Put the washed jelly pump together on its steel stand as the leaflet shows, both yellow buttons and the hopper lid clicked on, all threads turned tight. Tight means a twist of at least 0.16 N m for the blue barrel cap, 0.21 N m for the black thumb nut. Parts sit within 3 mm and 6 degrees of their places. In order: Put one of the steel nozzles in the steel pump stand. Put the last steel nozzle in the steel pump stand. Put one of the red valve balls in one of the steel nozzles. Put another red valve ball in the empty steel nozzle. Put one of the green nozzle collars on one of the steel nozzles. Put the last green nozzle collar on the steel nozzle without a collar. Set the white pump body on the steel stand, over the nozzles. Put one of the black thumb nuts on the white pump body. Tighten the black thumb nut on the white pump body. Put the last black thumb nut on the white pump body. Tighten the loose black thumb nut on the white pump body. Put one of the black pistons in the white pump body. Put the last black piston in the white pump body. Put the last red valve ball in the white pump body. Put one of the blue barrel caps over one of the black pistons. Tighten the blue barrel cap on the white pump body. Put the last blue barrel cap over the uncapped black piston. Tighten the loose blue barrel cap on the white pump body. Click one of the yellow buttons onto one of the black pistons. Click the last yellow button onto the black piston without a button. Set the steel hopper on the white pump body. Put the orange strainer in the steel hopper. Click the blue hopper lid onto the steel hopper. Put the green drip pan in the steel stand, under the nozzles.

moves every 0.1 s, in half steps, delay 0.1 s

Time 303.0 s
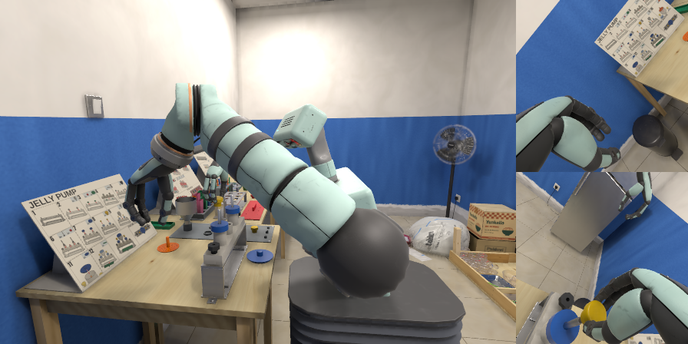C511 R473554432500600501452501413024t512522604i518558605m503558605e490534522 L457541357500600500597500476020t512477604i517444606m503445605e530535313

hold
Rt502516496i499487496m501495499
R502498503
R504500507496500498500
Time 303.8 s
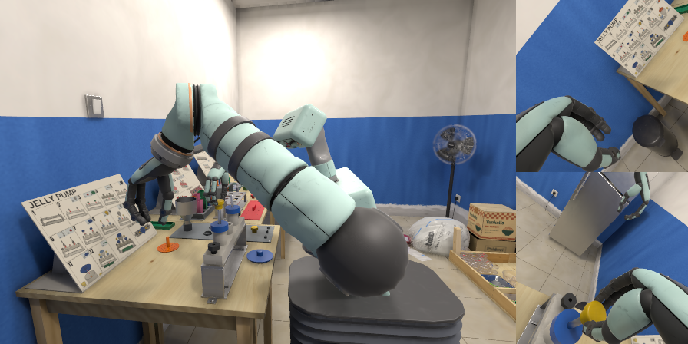C511 R474556433501600497452498412024t512521605i517558605m504558605e489538524 L456541357500600500597500476020t512477604i517444606m503445605e530535313

R503512501
R503512501
R502512503
R502510503
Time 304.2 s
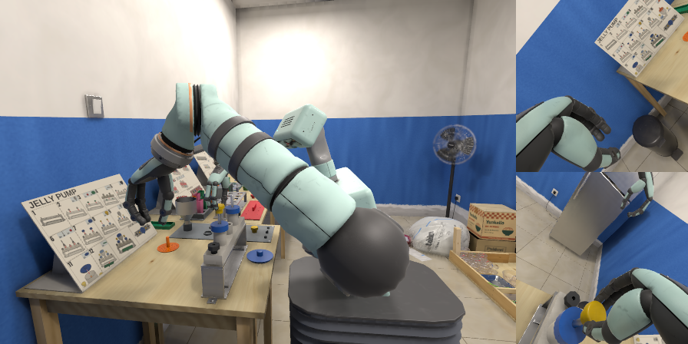C511 R474559433501600497452498413024t512521605i517558605m504558605e489540524 L457540356500600500597500476020t512477604i517444606m503445605e530535313

R501510502
hold
hold
R501502502
R502498503
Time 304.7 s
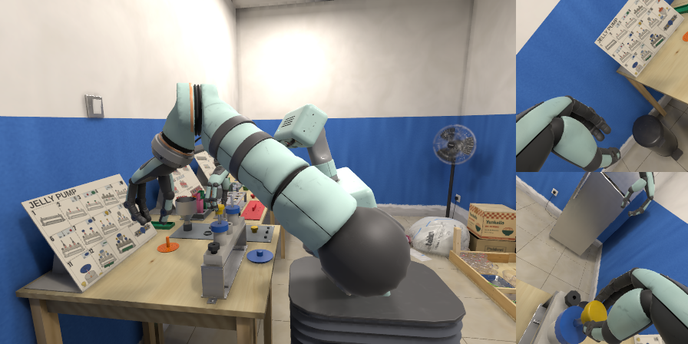C511 R474560432501600497452498413024t512521605i517558605m504558605e489540524 L457541357500600500597500476020t512477604i517444606m503445605e530535313

R502498503
hold
hold
Rt501509498i500494498m500498499
Rt500499500i500499500m500499500
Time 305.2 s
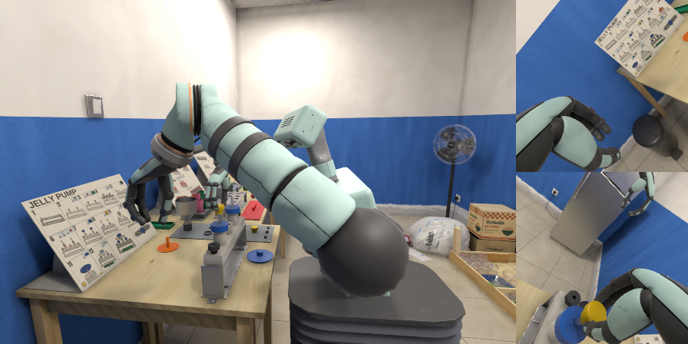C511 R474559433501600497452498413026t512520605i517559605m503558605e489540524 L457540357500600500597500476020t512477604i517444606m503445605e530535313

Ri500501500m500501500
Rt500498500i500501500m500502500
Rt500498500i500502500m500502500
Rt500497500i500503500m500503500
Rt500494500i500507500m500506500
Rt500495500i500505500m500505500
R503496501i500502500m500503500
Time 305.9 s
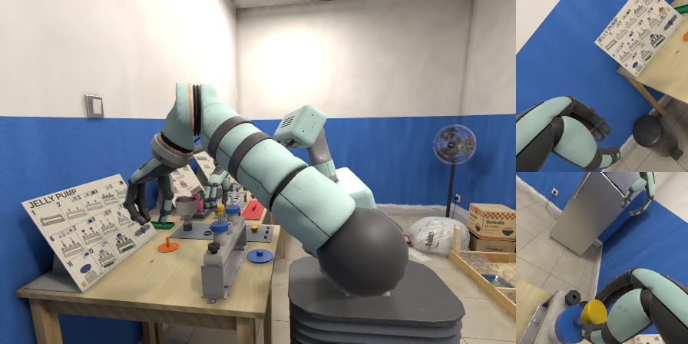C511 R474560433501600497452498413037t512515605i517565605m503564605e489540524 L457540357500600500597500476020t512477604i517444606m503445605e530535313

Rt501499500
hold
hold
R502484503
R504472502
